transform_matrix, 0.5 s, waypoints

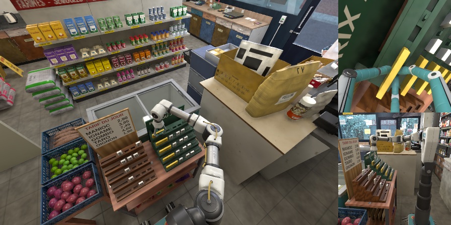R 602 -278 228, 8 1 -100, -100 1 -8, 9, tips 0 -13 200, 8 6 200, -8 6 200. Base. Camera 46 -50 1186, 56 -33 -76, -51 -86 0
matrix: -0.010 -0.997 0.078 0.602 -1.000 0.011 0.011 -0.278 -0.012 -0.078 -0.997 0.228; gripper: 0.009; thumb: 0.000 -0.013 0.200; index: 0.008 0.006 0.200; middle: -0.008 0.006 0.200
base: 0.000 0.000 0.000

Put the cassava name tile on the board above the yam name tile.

matrix: -0.001 -0.997 0.077 0.602 -1.000 0.001 0.001 -0.279 -0.001 -0.077 -0.997 0.221; gripper: 0.008
base: 0.000 0.001 0.000
